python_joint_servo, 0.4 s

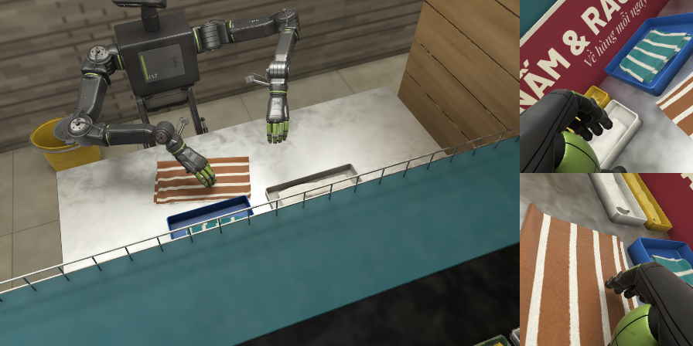R joints 76 25 -80 94 -119 59 -153, 527 15 896, 1 2 -100, 72 70 2, 96, tips 15 -9 124, 21 101 126, 4 103 126, -12 104 122, -28 100 105. L joints 124 63 -121 99 -83 41 -169, 558 289 1039, 15 -7 -99, -90 41 -17, 47, tips 15 -16 124, 21 -77 125, 4 -78 125, -13 -78 122, -28 -80 109. Torso joints 383. Base. Camera 1592 -105 2164, -61 20 -77, 34 94 -2
right.servo_j([1.321, 0.437, -1.396, 1.641, -2.072, 1.037, -2.672])
right.gripper.move(0.096)
right.move_thumb(0.015, -0.009, 0.124)
right.move_index(0.021, 0.101, 0.126)
right.move_middle(0.004, 0.103, 0.126)
right.move_ring(-0.012, 0.104, 0.122)
right.move_little(-0.028, 0.100, 0.105)
left.servo_j([2.169, 1.099, -2.116, 1.726, -1.454, 0.723, -2.953])
left.gripper.move(0.047)
left.move_thumb(0.015, -0.016, 0.124)
left.move_index(0.021, -0.077, 0.125)
left.move_middle(0.004, -0.078, 0.125)
left.move_ring(-0.013, -0.078, 0.122)
left.move_little(-0.028, -0.080, 0.109)
torso.move(0.383)
base.move(0.000, 0.000, 0.000)

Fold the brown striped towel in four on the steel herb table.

right.servo_j([1.305, 0.412, -1.409, 1.616, -2.088, 1.019, -2.675])
right.move_thumb(0.015, -0.010, 0.123)
right.move_index(0.021, 0.103, 0.125)
right.move_ring(-0.013, 0.103, 0.122)
right.move_little(-0.028, 0.102, 0.103)
left.gripper.move(0.046)
